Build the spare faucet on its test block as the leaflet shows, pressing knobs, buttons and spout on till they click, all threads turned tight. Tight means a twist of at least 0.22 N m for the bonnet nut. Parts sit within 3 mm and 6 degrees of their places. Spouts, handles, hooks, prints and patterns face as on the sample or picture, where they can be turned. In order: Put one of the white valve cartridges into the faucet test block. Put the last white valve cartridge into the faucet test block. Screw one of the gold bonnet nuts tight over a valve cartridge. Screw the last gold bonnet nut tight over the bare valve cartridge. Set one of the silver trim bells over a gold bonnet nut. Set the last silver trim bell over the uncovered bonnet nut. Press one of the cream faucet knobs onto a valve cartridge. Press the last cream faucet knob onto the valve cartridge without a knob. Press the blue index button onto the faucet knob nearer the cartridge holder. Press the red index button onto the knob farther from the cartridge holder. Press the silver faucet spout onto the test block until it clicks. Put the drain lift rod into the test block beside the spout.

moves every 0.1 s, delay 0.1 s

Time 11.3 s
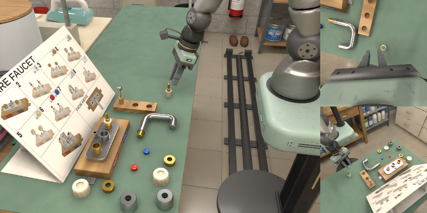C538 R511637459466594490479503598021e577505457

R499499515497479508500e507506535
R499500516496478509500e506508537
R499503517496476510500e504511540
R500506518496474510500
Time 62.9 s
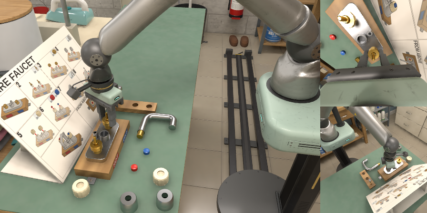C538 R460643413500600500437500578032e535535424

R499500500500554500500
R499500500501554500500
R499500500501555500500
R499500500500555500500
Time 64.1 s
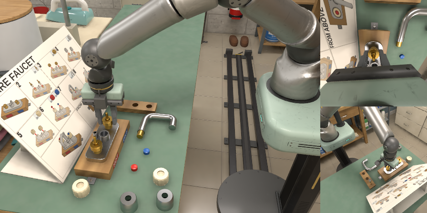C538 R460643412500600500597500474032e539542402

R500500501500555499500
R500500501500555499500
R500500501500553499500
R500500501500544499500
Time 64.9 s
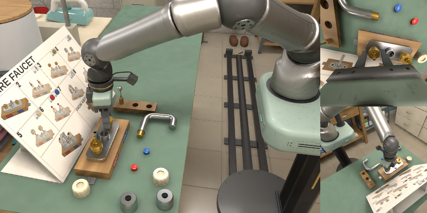C538 R459643413500600500509500400040e540548394

R500500500500476500500
R500500500500462500500
R501501500500451500500
R500500500500446500500e498491512
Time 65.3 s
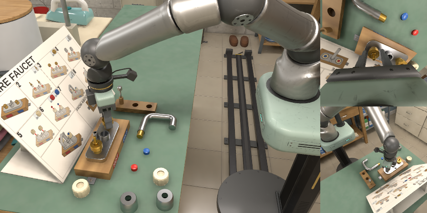C538 R459643413500600500551500414040e539545398

R500500500500445500500
R500500500500445500500
R500500501500445500500
R500500500500445500500
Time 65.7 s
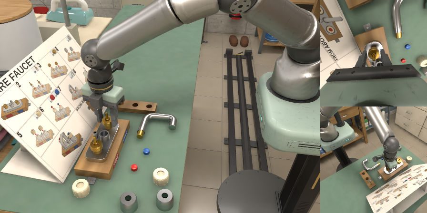C538 R459643413500600500598500480040e538541404

R500500499500445500500
R500500500500445499500
R500499500500445499500e497495514
R500500500500445500500
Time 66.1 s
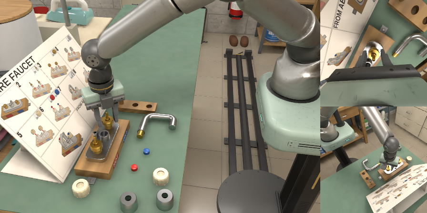C538 R459643413500600500580500560040e537538411

R501500500500445500500
R500500500500445500500
R500500500500445500500
R500500500500446500500
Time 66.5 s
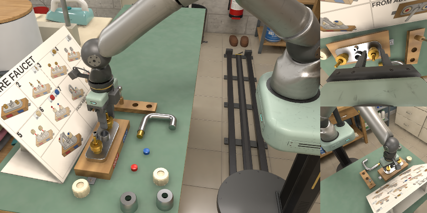C538 R459643412500600500509500600040e536536419

R500500500500446500500
R500500500500445500500
R500500500500445499500
R500500500500445499500e497501515
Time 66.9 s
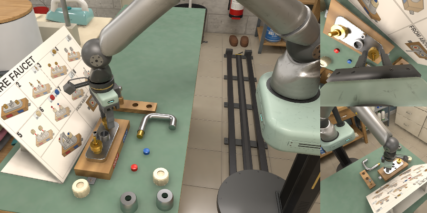C538 R459643413500600500432500573040e534535427

R500500500500446500500
R500500500500446500500
R500500500500445500500
R500500500500445500500
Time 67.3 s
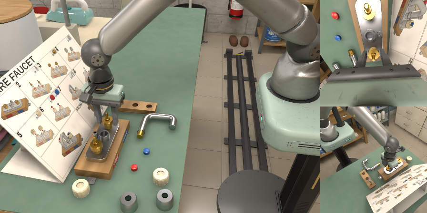C538 R459643413500600500400500499040e533536434

R500500500499445500500
R500500500499445500500
R500500500500446500500
R500500500500446500500
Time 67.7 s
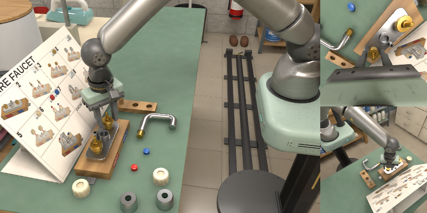C538 R459643413500600500434500425040e531537442

R500500500500447500500
R500501501500457500500e498504510
R500501500500469500500
R500500499500483500500
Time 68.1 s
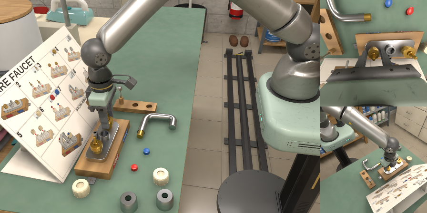C538 R459643413500600500499500400040e530539447

hold
hold
R500500500500501500460
hold
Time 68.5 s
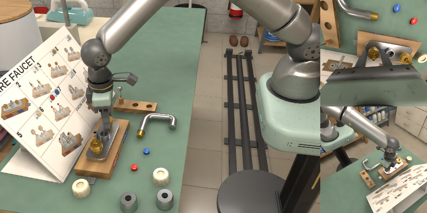C538 R460643413500600500509500400040e530540447

R500500500500500500500
hold
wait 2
R500500500500511500500
R500500500500524500500
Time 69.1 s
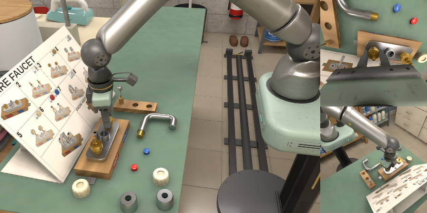C538 R460643413500600500507500400033e530539447

R500500500500537500500
R500500500500546500500
R500500500500551500500
R500500500500552500500
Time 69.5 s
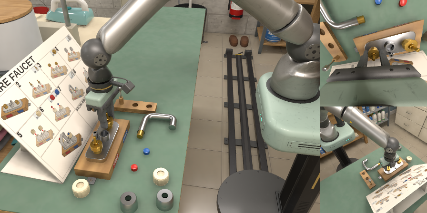C538 R460643413500600500458500409033e531538443

R500500500500552500500
R500500500500552500500
R500500500501552500500
R500500500501552500500
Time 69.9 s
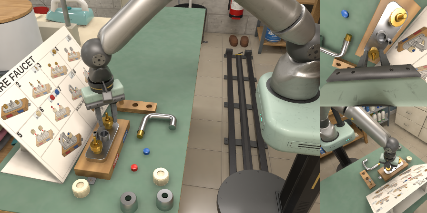C538 R460643413500600499403500476033e532536435

R500500500500552500500
R499500500500552500500
R499500500500552500500e504499480
R499500500500552500500
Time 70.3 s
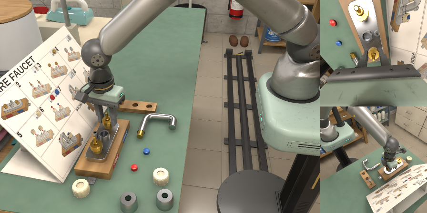C538 R460644413500600500415500552033e534535427

R499500500500552500500
R499500500500551500500
R499500500500552500500
R499500500500552500500
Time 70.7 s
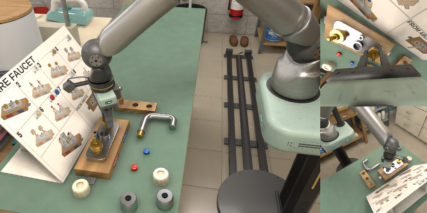C538 R460644413500600500477500597033e535536420

R499500500500552500500
R499500500500552500500
R499500500500552500500
R499500500500552500500
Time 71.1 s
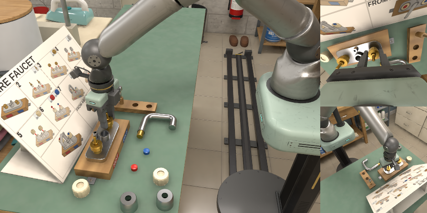C538 R460644413500600500553500584033e537537413

R499500500500552500500
R499500501501551500500
R499500501501551500500e503509481
R500500501500552500500
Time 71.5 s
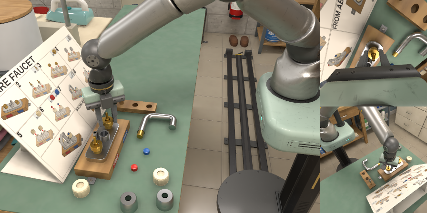C538 R460644413500600500598500522033e538540406

R500500500500552500500
R500500500500552500500
R500500500500552500500
R500500501500552500500
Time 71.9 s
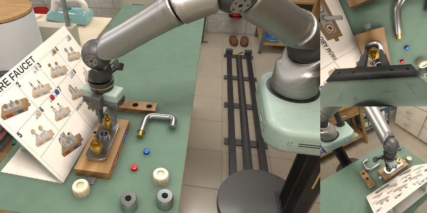C538 R460644413500600500584500446033e539544399

R500500501500552500500
R500500500500550499500e502512485
R500500500500541499500
R500500500500530500500
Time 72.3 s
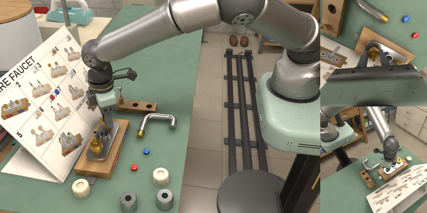C538 R460644413500600500524500403033e540548394

R500500500500517500500
hold
hold
R500500500500502500510
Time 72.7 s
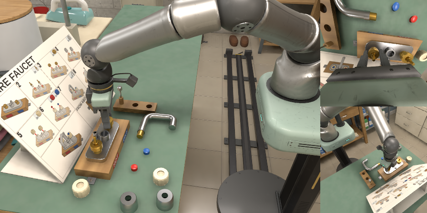C538 R459644413500600500505500400033e540549393

R500500500500502500507
hold
R500500500
R500498500500500500500
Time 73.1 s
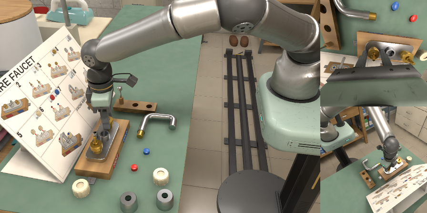C538 R459644413500600500504500400040e540549393

R500492500
R500483500500499500500
R502472497500495501500
R505466491500487503517
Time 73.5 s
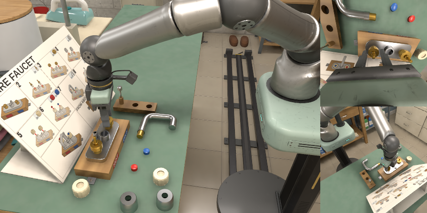C538 R459638412500600500505500400040e542545393

R512474477502472507500
R517487464503460510500
R520495459505454511500
R519498462507452511500
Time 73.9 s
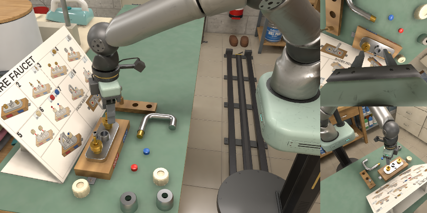C538 R465629401488599500550506413057e556532391

R518500463509452511500
R517500464511452511500
R516500465513453511500
R516500466515454511500
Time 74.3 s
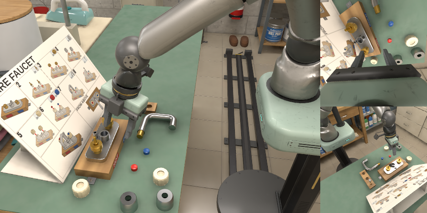C538 R473629384471596500592528471057e567524390

R516500466517455512500
R517501466519456512500
R517503465521457511500
R516506465523458511500
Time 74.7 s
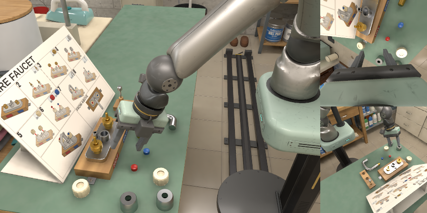C538 R480629369454589500580541543057e577522386

R514513466525459512500
R512520468526460512500
R506529475526464511500
R501533483524470510500
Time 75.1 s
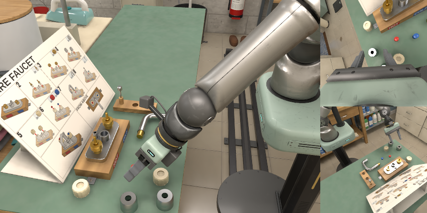C538 R485636355440580500530523593057e587532372

R498528491518478507500
R498519497511487505500
R498509500505494502500
R500503500
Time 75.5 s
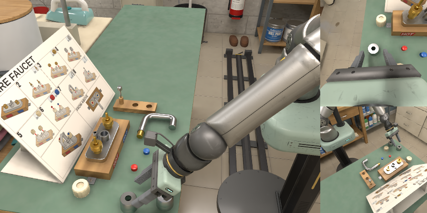C538 R485646351433574500501502600057e590542364

R499500501500500500500
hold
hold
R496504500
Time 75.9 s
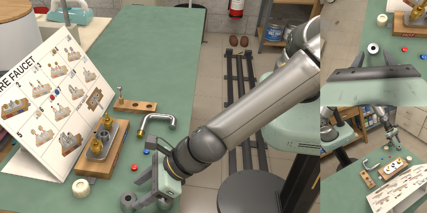C538 R484647351432574500499500600057e589542363

R492509500
R488513500
R488514500
R490511500
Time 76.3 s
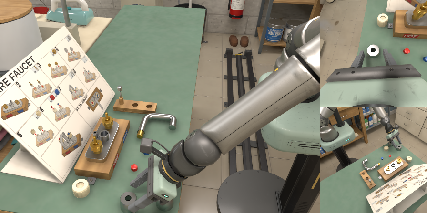C538 R481651351432574500499500600057e585547362

R493507500
R497503500
hold
R500500499500500500460
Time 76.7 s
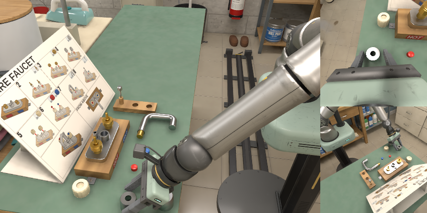C538 R478654351432574500500500600057e583549362

R500500500500500500460
R500500500500500500460
R500500500500500500490
R500499500500500500490
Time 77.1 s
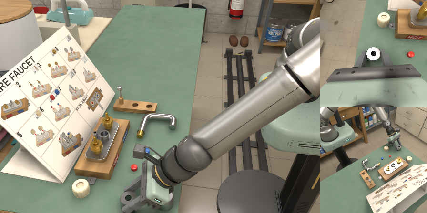C538 R478654351432574500500500600043e583549362

R500492500500500500490
R499483501500499500500
R496472506500497500500
R491465513500495500500
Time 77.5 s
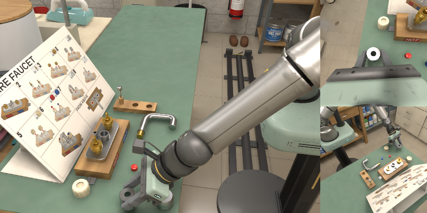C538 R478649352432574499498500600043e583546363

R486464521500494500500
R481468527500494500500
R477474532500494500500
R474478535500493500500
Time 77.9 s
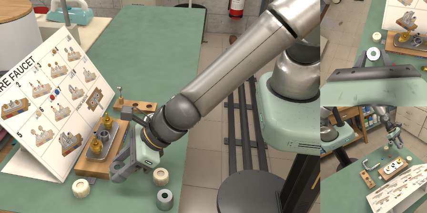C538 R470633364433574492488500599043e574528381

R474482538500493500500
R474485538500493500500
R475489536500494500500
R477493532499495500500
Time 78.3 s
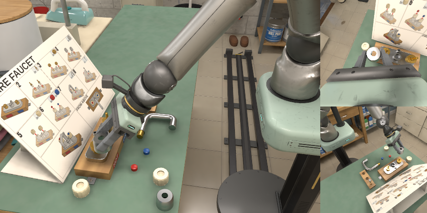C538 R458626380434574486478499598043e561521402

R484499523
R491505513500498500500
R496505505
hold
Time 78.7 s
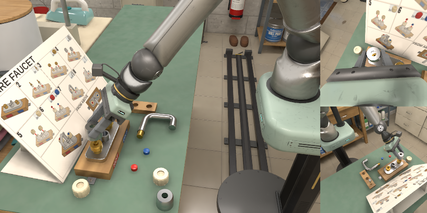C538 R454627387434573483475500597043e555520411

hold
hold
R500506500
R501512500
R500517500
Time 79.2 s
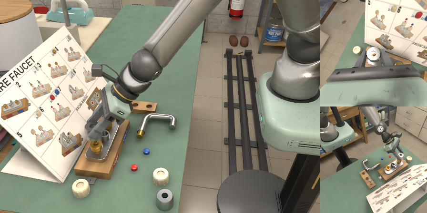C538 R454629387434573483475500597043e554522409

R500518500
R500516500
R500511500
R500511501
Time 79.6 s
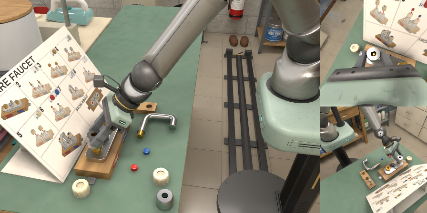C538 R454636387434573483475500597043e552526405

R500514500
R500515499
R500513500
R500507501
